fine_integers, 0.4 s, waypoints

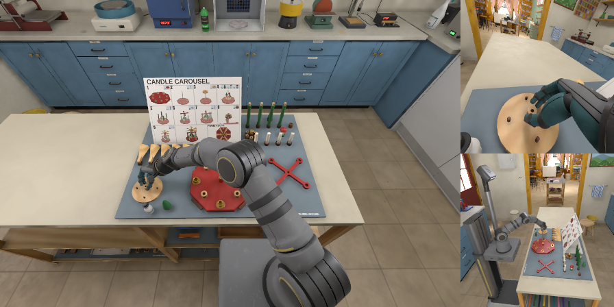R 392 495 43, -39 32 -86, 64 77 0, 21, tips 13 22 105, 20 55 106, 5 57 105. Base. Head 0 52. Camera 15 160 721, 62 0 -78, 0 -100 0
39224,49457,4330,-9023,-24760,-2402,2129,1316,2229,10481,1966,5546,10578,497,5690,10530,0,0,0,15,9005

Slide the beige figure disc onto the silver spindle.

39239,49425,3360,-9041,-24827,-2475,0,1226,2981,10486,1973,4467,10594,496,4927,10536,20,-68,-5,1,9001
